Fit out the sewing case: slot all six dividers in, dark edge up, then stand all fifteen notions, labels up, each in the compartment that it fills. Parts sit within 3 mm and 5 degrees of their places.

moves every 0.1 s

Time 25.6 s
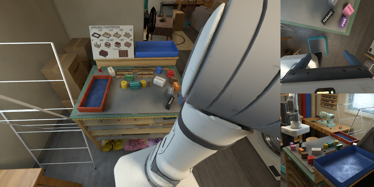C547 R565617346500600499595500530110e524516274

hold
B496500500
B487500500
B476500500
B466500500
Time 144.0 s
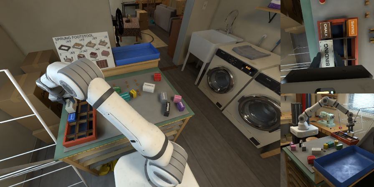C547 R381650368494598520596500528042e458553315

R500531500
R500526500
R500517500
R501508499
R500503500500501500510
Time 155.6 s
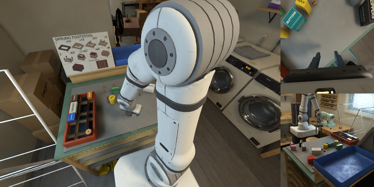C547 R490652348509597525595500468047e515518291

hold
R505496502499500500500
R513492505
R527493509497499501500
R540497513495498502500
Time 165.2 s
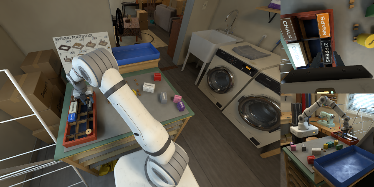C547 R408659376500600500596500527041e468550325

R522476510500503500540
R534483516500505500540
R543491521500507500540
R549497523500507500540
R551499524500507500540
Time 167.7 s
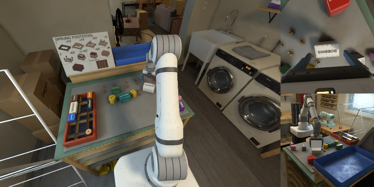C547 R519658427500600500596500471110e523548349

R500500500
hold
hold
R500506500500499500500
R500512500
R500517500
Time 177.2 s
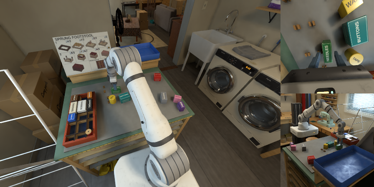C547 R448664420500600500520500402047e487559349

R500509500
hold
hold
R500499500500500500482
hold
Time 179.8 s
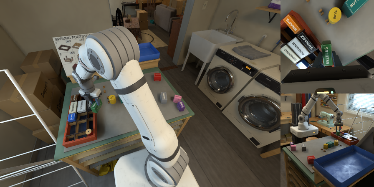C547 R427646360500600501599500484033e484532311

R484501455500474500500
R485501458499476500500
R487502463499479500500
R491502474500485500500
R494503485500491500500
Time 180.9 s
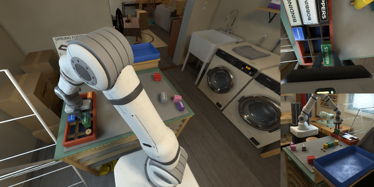C547 R419647338500600500596500527033e482530302

R500506500
R500513500
R500521500
R500524500
R500525500
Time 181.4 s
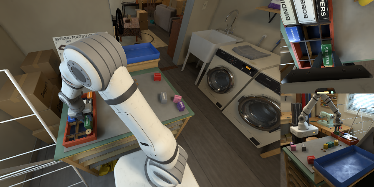C547 R419656338500600500596500527033e478533304

R500523500
R500517500
R500511500
R500505500
R500503500501499500510
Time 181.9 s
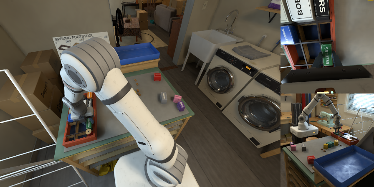C547 R419663338500600500596500528033e474536307

R500501500500499500509
R500500500500500500500
hold
hold
hold
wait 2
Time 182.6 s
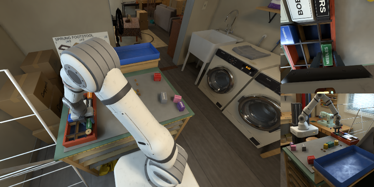C547 R419663338500600500596500528042e473536307

R501489500
R503479501
R515476506500501500500
R530481513500502500516
R542488520500503500500
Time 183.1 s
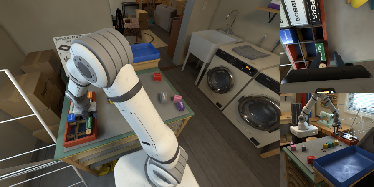C547 R427654342500600500597500526048e481531305

R547494523500504500500
R550498523500504500500
R552500524500504500500
R553500524500504499500
R552500524500504499500
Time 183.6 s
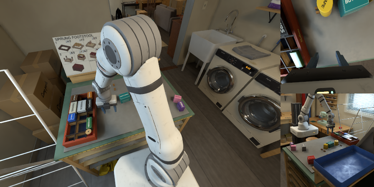C547 R454654354500600500598500519058e495526308

R552500524500503499500
R552500524501504499500
R553500524501504499500
R552500525500504499500
R552500525500504500500
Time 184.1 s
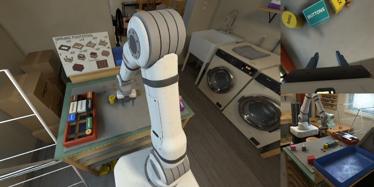C547 R482654367500600500599500512058e507524312

R552500525501504500500
R553500525501503499500
R553500525500503499500
R552500525500504499500
R552500525500504499500
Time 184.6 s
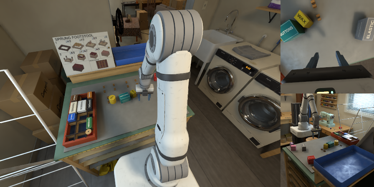C547 R509654380499600500600501505058e518525318

R553500525500504499500
R553500525500504499500
R552500525501504499500
R551501524501504499500
R548503522500503499500
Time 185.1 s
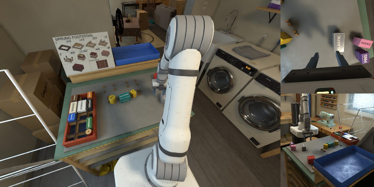C547 R537654392500600500600500498058e530529326

R542506520500503499500
R527508513
R514509506
R505506502
R502503501500500500500
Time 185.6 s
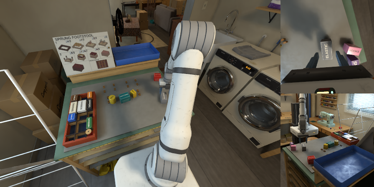C547 R547658397500600500600500496058e536533332

R500500501
hold
hold
hold
R500506500
R499512500
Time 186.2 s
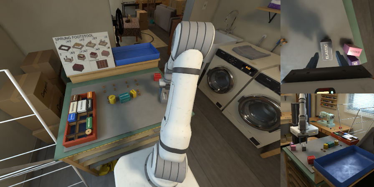C547 R547659397500600500600500496058e536534333

R499517500
R499518500
R500514499
R500509500
hold
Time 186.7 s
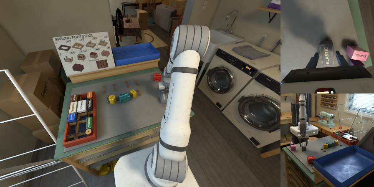C547 R547666397500600500600500496058e536537337

R500501500
R500500500500501500495
hold
hold
R500500500500500500495
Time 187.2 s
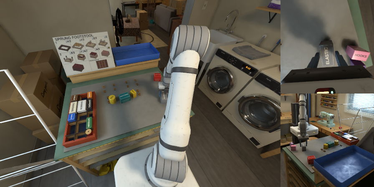C547 R547666397500600500600500495049e536537337

hold
R500500500500500500495
hold
R500499499500500500496
hold
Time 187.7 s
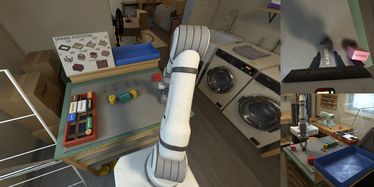C547 R547666397500600500600500495042e536537337

hold
R500500500
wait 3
R500489500
R498477499
R492468496500499500500
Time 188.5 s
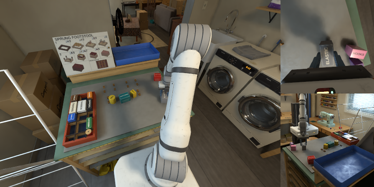C547 R547662397500600500600500495042e536535334

R484466492
R473469489500498500500
R465475485500498500500
R458482482500497500500
R454488480500497501500
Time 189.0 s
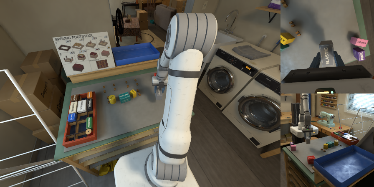C547 R532648391501600500600499498042e528527321

R452493479500497501500
R450496478499497501500
R448498477499497500500
R447499477500497500500
R447500477500497501500
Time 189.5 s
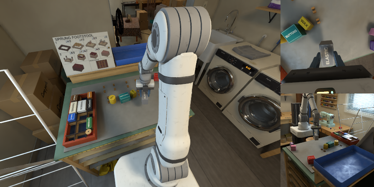C547 R505645379501600500600499504042e518523312

R448500477500497501500
R448500478500497501500
R447500478499496501500
R447500477499496501500
R447500477500497501500
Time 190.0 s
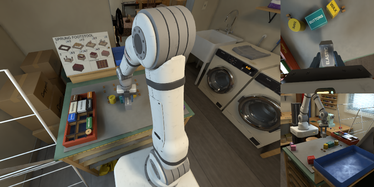C547 R477645367500600500599500510042e509522307

R447500477500497501500
R447500478500497500500
R446500478499497500500
R446500478499497501500
R447500478500497501500
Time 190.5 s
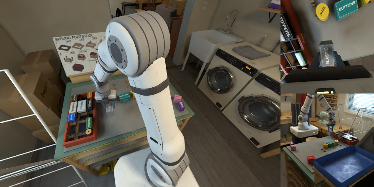C547 R449645355501600500599499516042e498524305

R447500478500497501500
R447500477500496501500
R447500477499496501500
R448500478499497500500
R448501479500497500500
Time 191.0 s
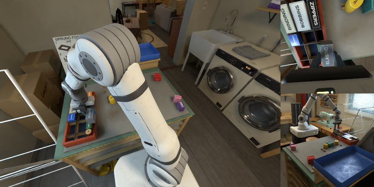C547 R422645343501600500598499522042e483529304

R450501479500497501500
R452501479500497501500
R455501480500497501500
R459503483
R472503488499499500500
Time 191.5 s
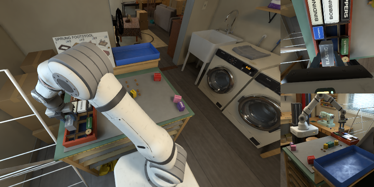C547 R397646332500600500596500527042e469537301

R484503493499499500500
R493502497
R497501499
hold
R500500500
hold
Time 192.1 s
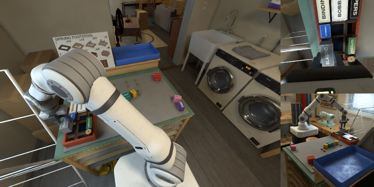C547 R392648330500600499596500527042e466540301

hold
R500510501
R500521501
R500529501
R500530501
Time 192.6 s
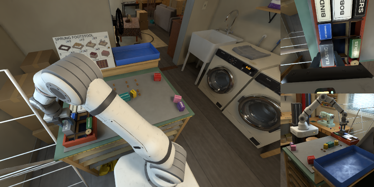C547 R392657331500600499596500527042e463543302

R500526500
R500518500
R500509499
R501503500501500501510
R500500500501500500509
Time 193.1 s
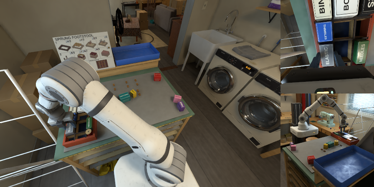C547 R392664331500600500596500527049e459546304

R500500500500500500500
hold
hold
hold
hold
R500489500
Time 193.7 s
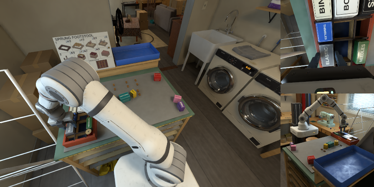C547 R392664331500600500596500527051e459546304

R502479501
R512476510500499500500
R524481520500498500540
R532488529500498500500
R538494533500498500500
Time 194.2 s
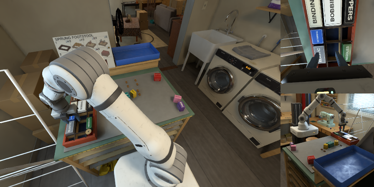C547 R401654338500600500596500529059e468539305

R541498536500497499500
R542499537500497499500
R542500537500497500500
R542500537501498500500
R542500537501498499500
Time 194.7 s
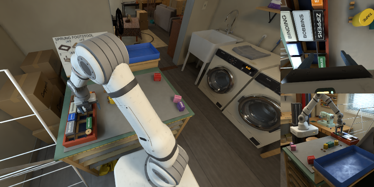C547 R423654358499600500594501534091e479535313

R542500537501497499500
R542500537500497500500
R542499537500497500500
R542500537
R542500537501498499500
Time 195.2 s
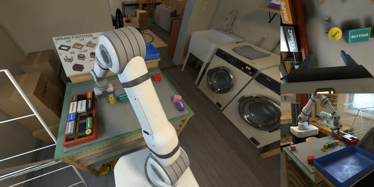C547 R445654377499600500592501539091e490534322

R541500537501497499500
R540501536500497500500
R537503534500498500500
R533506529500498500500
R522508519
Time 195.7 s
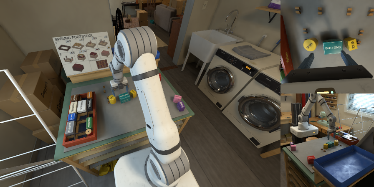C547 R465655395499600499590501543091e498537331

R511508509501499499500
R504506503
hold
hold
hold
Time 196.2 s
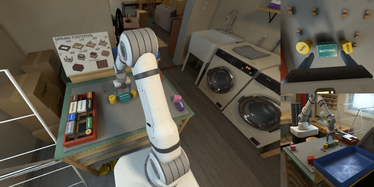C547 R468658398500600500590500544091e499538334

hold
R500506500500501500497
R501512501500501500497
R501517501
R500517500
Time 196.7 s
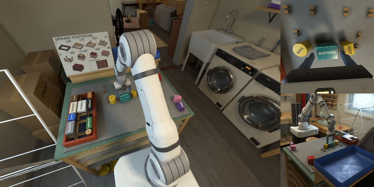C547 R469662398500600500590500543088e498540336

R500514500
R500509500
hold
hold
R500500499500500500489
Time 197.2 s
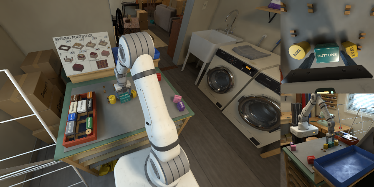C547 R469666398500600500590500543088e497542338

hold
R500500500
hold
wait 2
R500490500
R500479500
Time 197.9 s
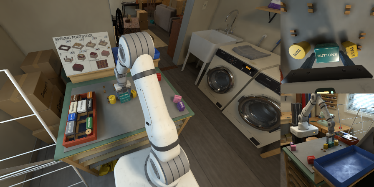C547 R469665398500600500590500543081e497542337

R499468499500499500500
R497463496500497500500
R488465488500493500500
R479471479500487500500
R471480470500482500500
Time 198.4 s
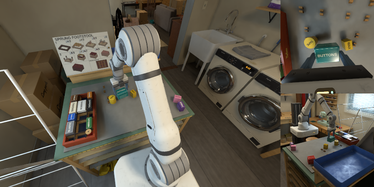C547 R464649393500600500585500552081e499534327

R467488466500478500500
R464494463500476500500
R462498461499476500500
R461499460499476500500
R462500460500475500500
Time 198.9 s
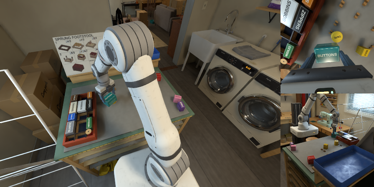C547 R445645374500600500556500583081e492531317

R462500460500475501500
R461499461500475501500
R461499461500475500500
R461500461500475500500
R462500461499476500500
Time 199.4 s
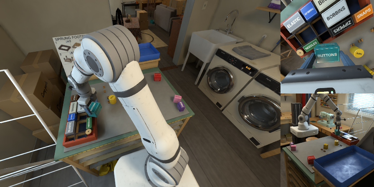C547 R424645353500600501512499599081e484531308

R464500462499476500500
R466501465500478501500
R470501469500481501500
R479502478500486500500
R488503488500492500500
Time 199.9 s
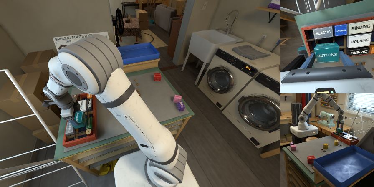C547 R408646336500600501475500597081e475533302

R495503495
R499501498499499500500
hold
R500499500500500500500
hold
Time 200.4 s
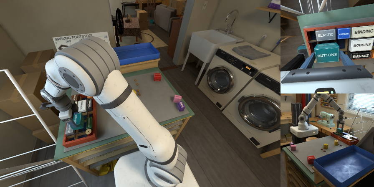C547 R406647335500600500472500596081e474534302

hold
R500506500
R500514499
R500521499
R500524499
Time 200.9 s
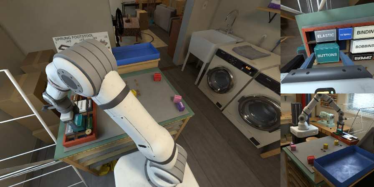C547 R406652334500600500472500596081e472536303

R500524500
R500523500
R500517500
R500511500
R500505500
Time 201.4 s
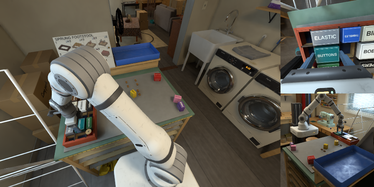C547 R406663334500600500473500596081e467540305

R500502500500500500510
R500500500500500500508
hold
hold
hold
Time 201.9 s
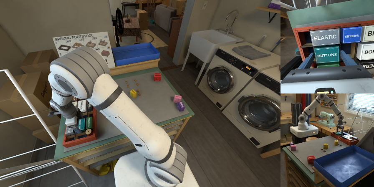C547 R406664334500600500472500596089e467540305

hold
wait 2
R501490500
R505480502
R520479507500502500500
R535485512500504500460
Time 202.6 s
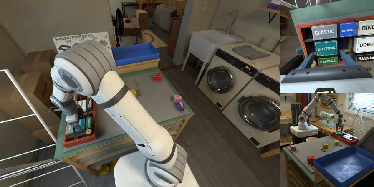C547 R412657336500600500474500597089e471537304

R545491516500505500460
R549495518500505500460
R551498518500505500460
R553499519500505500500
R554500519500505499500
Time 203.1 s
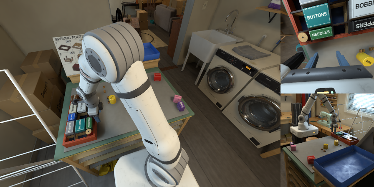C547 R438655346499600500484500599056e487529306

R554500519500505499500
R553500519501505499500
R553499519501505499500
R554500519500506500500
R554500519500506500500
